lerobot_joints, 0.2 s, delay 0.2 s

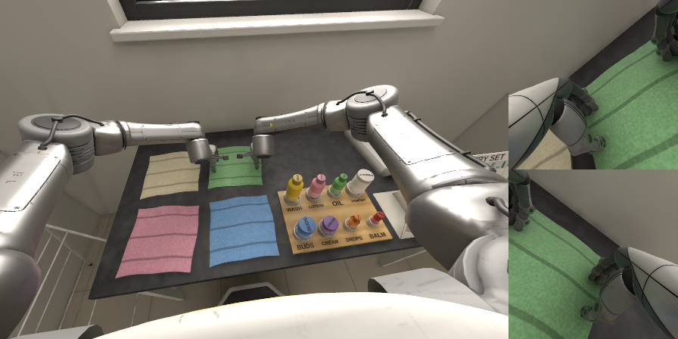R joints 75 33 -98 74 -136 49 -93, 695 -95 18, 0 0 -100, 100 -4 0, 49, tips 13 18 134, 25 83 136, 6 83 135, -11 83 131. L joints 74 34 -96 73 -136 45 -100, 703 95 18, 1 0 -100, -100 4 -1, 49, tips 13 -18 134, 25 -83 136, 7 -84 135, -11 -83 131. Torso joints 803. Base. Head -8 52. Camera 130 -10 694, 61 -8 -79, -14 -99 0
{"right_j1.pos": 74.8, "right_j2.pos": 32.9, "right_j3.pos": -97.8, "right_j4.pos": 74.3, "right_j5.pos": -136.1, "right_j6.pos": 48.7, "right_j7.pos": -93.3, "right_grip.pos": 47, "right_thumb_x.pos": 13.2, "right_thumb_y.pos": 17.9, "right_thumb_z.pos": 134.3, "right_index_x.pos": 24.8, "right_index_y.pos": 82.7, "right_index_z.pos": 135.7, "right_middle_x.pos": 6.3, "right_middle_y.pos": 83.0, "right_middle_z.pos": 135.4, "right_ring_x.pos": -11.4, "right_ring_y.pos": 82.6, "right_ring_z.pos": 131.3, "left_j1.pos": 73.7, "left_j2.pos": 33.7, "left_j3.pos": -96.4, "left_j4.pos": 72.9, "left_j5.pos": -135.5, "left_j6.pos": 44.5, "left_j7.pos": -100.1, "left_grip.pos": 47, "left_thumb_x.pos": 13.3, "left_thumb_y.pos": -18.2, "left_thumb_z.pos": 133.8, "left_index_x.pos": 24.9, "left_index_y.pos": -83.0, "left_index_z.pos": 135.6, "left_middle_x.pos": 6.6, "left_middle_y.pos": -83.8, "left_middle_z.pos": 135.2, "left_ring_x.pos": -11.0, "left_ring_y.pos": -82.7, "left_ring_z.pos": 131.3, "t1.pos": 803.1, "forward.pos": 0.0, "left.pos": 0.0, "turn_left.pos": 0.0, "pan.pos": -7.9, "tilt.pos": 52.0}

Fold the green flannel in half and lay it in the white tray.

{"right_j1.pos": 74.7, "right_j2.pos": 32.9, "right_j3.pos": -97.8, "right_j4.pos": 74.3, "right_j5.pos": -136.0, "right_j6.pos": 48.6, "right_j7.pos": -93.3, "right_grip.pos": 16, "right_thumb_x.pos": 14.8, "right_thumb_y.pos": 40.8, "right_thumb_z.pos": 129.8, "right_index_x.pos": 23.8, "right_index_y.pos": 70.1, "right_index_z.pos": 133.5, "right_middle_x.pos": 6.4, "right_middle_y.pos": 75.0, "right_middle_z.pos": 133.8, "right_ring_x.pos": -11.4, "right_ring_y.pos": 75.5, "right_ring_z.pos": 131.3, "left_j1.pos": 73.6, "left_j2.pos": 33.6, "left_j3.pos": -96.5, "left_j4.pos": 72.7, "left_j5.pos": -135.3, "left_j6.pos": 44.4, "left_j7.pos": -100.3, "left_grip.pos": 13, "left_thumb_x.pos": 15.5, "left_thumb_y.pos": -42.3, "left_thumb_z.pos": 129.2, "left_index_x.pos": 23.8, "left_index_y.pos": -68.0, "left_index_z.pos": 132.6, "left_middle_x.pos": 6.6, "left_middle_y.pos": -74.9, "left_middle_z.pos": 133.3, "left_ring_x.pos": -11.0, "left_ring_y.pos": -75.4, "left_ring_z.pos": 131.3, "t1.pos": 802.6, "forward.pos": 0.1, "left.pos": 0.1, "turn_left.pos": 0.0, "pan.pos": -7.9, "tilt.pos": 52.0}
